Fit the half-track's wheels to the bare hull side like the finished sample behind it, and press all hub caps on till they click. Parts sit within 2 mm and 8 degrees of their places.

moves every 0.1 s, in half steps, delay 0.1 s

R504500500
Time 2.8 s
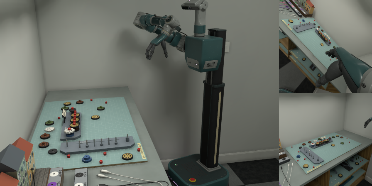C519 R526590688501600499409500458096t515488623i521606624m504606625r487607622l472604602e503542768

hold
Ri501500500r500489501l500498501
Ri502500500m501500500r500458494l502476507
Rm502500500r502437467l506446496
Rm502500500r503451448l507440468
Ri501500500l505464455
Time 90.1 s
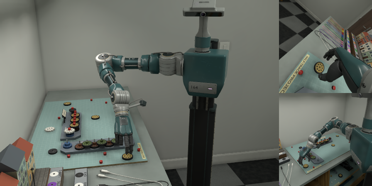C519 R484660539500600501516501401057t515511625i524583626m506583625r490540566l478539560e453587637

hold
R502518500
R500536500
R500544500
R500538500
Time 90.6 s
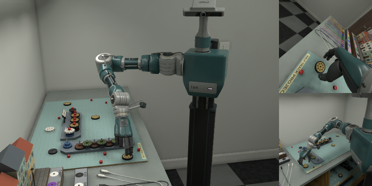C519 R483663539500600501516501401057t515511625i524583626m506583625r490540566l478539560e453588636

R502528502
R504518502
R504508502
hold
hold
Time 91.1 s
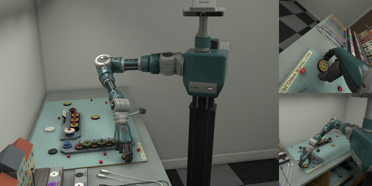C519 R483669539500600500516500401057t515511625i524583626m506583625r490540566l478539560e452589634

Rt500505500i500495500m500495501
Rt500510500i500490500
Rm500495500
Rt500504500m500494500
Rt500499500i500499500m500494500
Rt501503499i500496499m500499499
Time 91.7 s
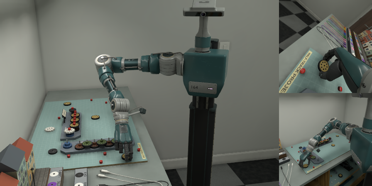C519 R483669539500600500516500401045t515516625i524575626m506577626r490540566l478539560e452589634

Rt501506499i499495499m500499499r500500497l501500497
hold
R502502502m500499500r500500497
Rr500500497l500500498
hold
Rr500501498l500501498
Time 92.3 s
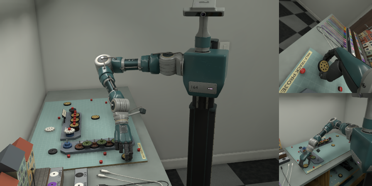C519 R483669539500600500516500401044t515516624i524574625m506576625r490540562l479539556e452589634

hold
R502498502
R500478502r500501498l500501499
R496454502
R481442507
R459450517500498500500
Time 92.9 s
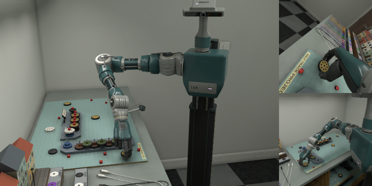C519 R482664539500600500516500401044t515516624i523574625m506576625r490542559l478541554e453588635

R432460523500496500500
R412466529500496500500
R404470531500496500500
R402472533500494500500
R402476533500494502500
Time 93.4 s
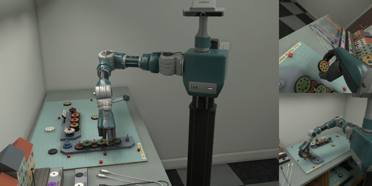C519 R463655545500600501519501402044t515516624i523574625m506576625r490542559l478541554e456585646

R400482534500494502500
R400490534500494500500
R400496534500494500500
R412498531
R428502525500496502500t500507500i500496500
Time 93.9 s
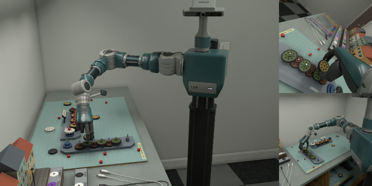C519 R437652554500600501524501403044t515516624i523574625m506576625r490542559l478541554e457584650

R451512518
R473522510
R490518505
hold
hold
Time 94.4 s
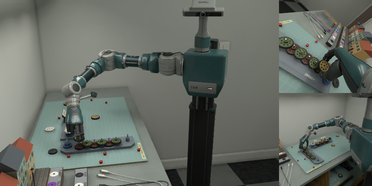C519 R428655557500600501525501403044t514517625i524574626m506577625r490542559l478541554e456584648

hold
hold
R504502500502500498500
R504504500502500494500
R504510500
R502512502
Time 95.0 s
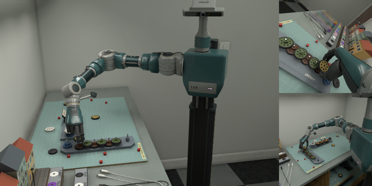C519 R428656557501600502525501403044t514517625i524574626m506577625r490542559l478541554e456585647

hold
hold
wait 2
R502500500
R502504500
R502512500
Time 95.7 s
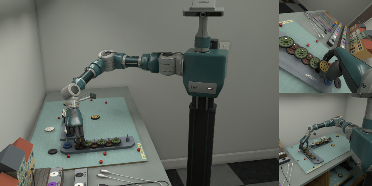C519 R428658557502600502525501403043t514517625i524574626m506577625r490542559l478541554e456585646

R504514500
R504512500
R502506502
R502502502t502506499m500498500
hold
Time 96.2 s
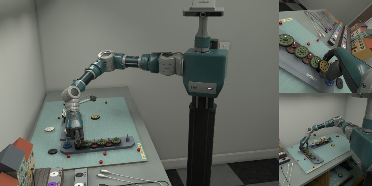C519 R428660557502600502525501403044t514517625i524574626m506577625r490542559l478541554e455585645

hold
hold
hold
R504498502
hold
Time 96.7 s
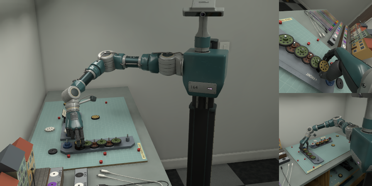C519 R428661557502600502525501403043t515517625i524574626m506576626r490542559l478541554e455585645

hold
Rt500504499i500496499
Rt500501500i500499500m500499500
Rt500499500i500501500m500501500
Ri500502500m500502500
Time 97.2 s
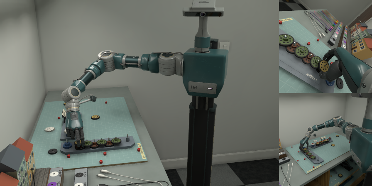C519 R428661557502600502525501403045t515516624i524575626m506577626r490542559l478541554e455585646

R502496502t501498500i500502500m500502500
R502490502t501497500i500503500m500503500
R502470502t500495500i500507500m500505500r500500501l500499501
R505454508r500500502l500500502
R506452528l500500502
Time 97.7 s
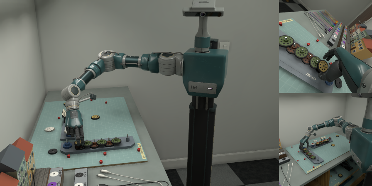C519 R428657557502600502525501403054t515512624i524581626m506582626r490541559l478540554e456585646

R506466556500498500500r500500502l500500502
R506484586r500500502
R508498606500498500500l500500502
R509504616500498500500r499500502
R509506618500496502500e548494575
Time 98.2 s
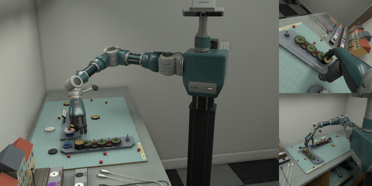C519 R429652575502600502527501404058t515510624i524583626m506583626r490541562l478540557e462581659

R507508618500496502500r500500502e549498569
R509508618500496500500l501499501e549496561
R509508618500496500500
R509508618500496500500r500499501
R507508616500496500500l500499501
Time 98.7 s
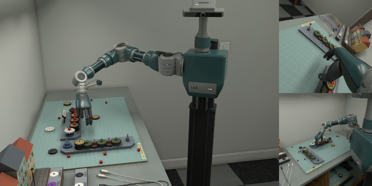C519 R430654604501600501530501405058t515510624i524583626m506583626r490541565l479540559e475579677

R507510616502496500500r500499501
R507508616502496502500
R507508616
R506508614500498502500
R506510606500498500500
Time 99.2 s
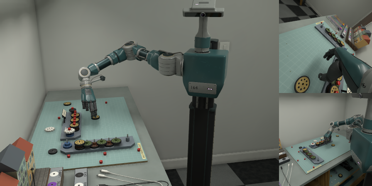C519 R432656634500600502532502405058t515510624i524583626m506583626r490540566l478539560e487579688

R506512584500498500500
R504514560
R502510530
R501504510
hold
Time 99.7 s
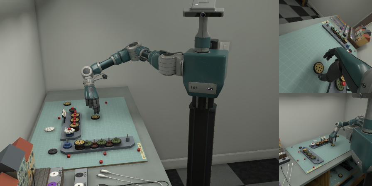C519 R432658651500600501533501406058t515510624i524583626m506583626r490540566l478539560e494581692

hold
hold
hold
R500500494
hold
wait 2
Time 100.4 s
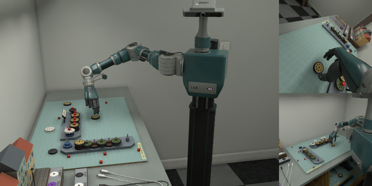C519 R432658650500600501534501406058t515510624i524583626m506583626r490540566l478539560e493581691

R502518498
R502536500
R502544500
R500538498
R502528498
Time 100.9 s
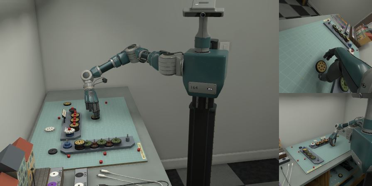C519 R432665651500600501533501406058t515510624i524583626m506583626r490540566l478539560e492584691

R502518498
R502508498
hold
Rt500501500i499500499
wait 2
Rt500506500i500495500m500495500
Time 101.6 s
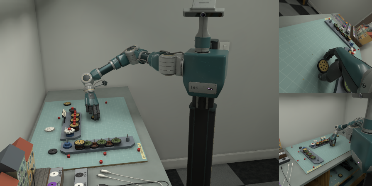C519 R432668651500600501534501406058t515510624i524583625m506583625r490540566l478539560e491586690

Rt500511500
Rt500505500i500495500m500495500
R502502498t500504500i500495500m500495500
Rt500504500i500495500m500495500
hold
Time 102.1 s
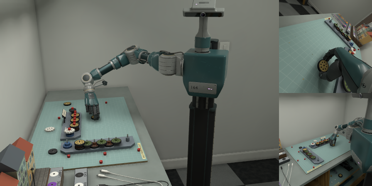C519 R432668651500600502534502406046t515515625i523576625m506577625r490540566l478539560e491586690

Rt500504499i500501500m500499499
Rt500506499i500499500m500499499r500500497l501501498
Ri500499500
Rt500507500i500497500m500497500r500500497l501500497
Rr500500497l500500498
hold
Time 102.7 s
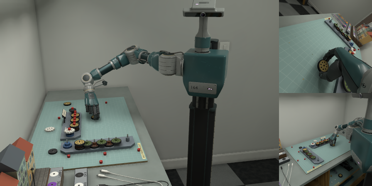C519 R432668651500600502533502406045t515516624i524575625m507576625r490540563l479539557e491586690

Rt501507499r500501498l500500498
R502498498
R502476496
R503452490i499497499m500497499r499501498l500501499
R507446465500504500500e504470502
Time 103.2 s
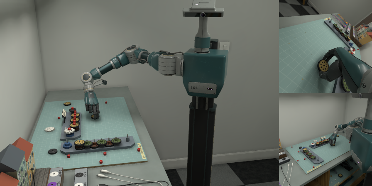C519 R432666650500600502533502406044t515517624i524575625m507576626r490541560l479540555e491585690

R511456437500510500500
R515472407500516500500
R516482389500520500500
R517486380500524500500
R517486378500528500500
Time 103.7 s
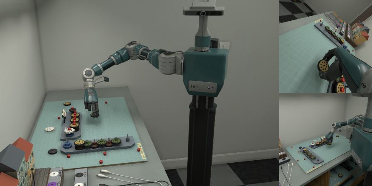C519 R434658634500600502524502403044t515516624i523575625m507576625r490542559l478541554e492579690

R519486378500530500500
R519486378498532500500
R517486378498532500500
R515486381500532500500
R515484379500530500500
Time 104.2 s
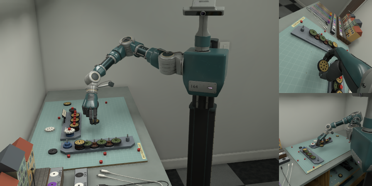C519 R439654601500600501496501400044t515516624i523575625m507576625r490542559l478541554e483572684

R517486380500530502500
R519488380498528502500
R519490384498526500500
R518492392498524498500
R515496405500520500500
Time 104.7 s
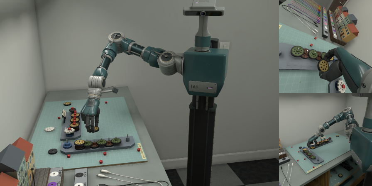C519 R442652571499600501474501403044t515516624i523575625m507575625r490542559l478541554e468563666

R511508431500514502500t499506499i500497500
R505520458498508502500
R503520484
hold
R504500502500500500500
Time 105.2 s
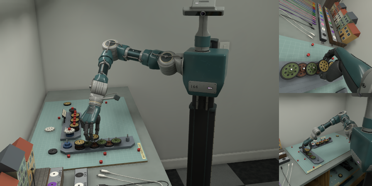C519 R444655559499600501466500406044t515516624i524575625m507576625r490542559l478541554e461572656

hold
hold
R504502502
R504504504
R504510504
R504512502
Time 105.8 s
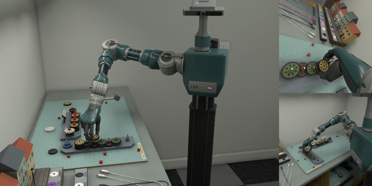C519 R444655559499600501466501406044t514516624i524575625m507576625r490542559l478541554e461572656

R504510502
Rt501506500
hold
hold
hold
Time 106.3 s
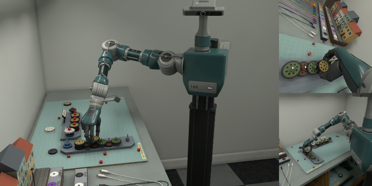C519 R444657559499600501466500406044t515516624i524575625m507576625r490542559l478541554e460573656

hold
R504498504
hold
hold
hold
R504508502
